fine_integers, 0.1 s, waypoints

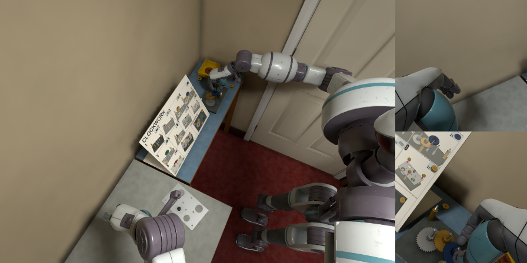R 521 -568 880, 1 2 -100, 100 -1 1, 4, tips 21 41 153, 24 75 154, 9 56 78. L 596 248 1149, 0 0 -100, -100 0 0, 119, tips 21 14 152, 30 -130 154, 6 -130 154. Base. Camera 403 280 1897, 12 -47 -88, -96 -28 2
52141,-56783,88041,-22247,-22086,-286,427,2082,4104,15315,2397,7541,15429,903,5600,7839,59566,24825,114902,-22213,22214,0,11900,2136,1356,15192,2992,-12965,15358,576,-13017,15447,0,0,0

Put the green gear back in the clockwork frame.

51969,-58355,92599,-22241,-22074,-288,597,2138,4000,15314,2398,7641,15429,903,5449,8609,59535,24900,114868,-22216,22214,2,11900,2135,1348,15195,2993,-12956,15361,576,-13006,15449,-24,8,-4
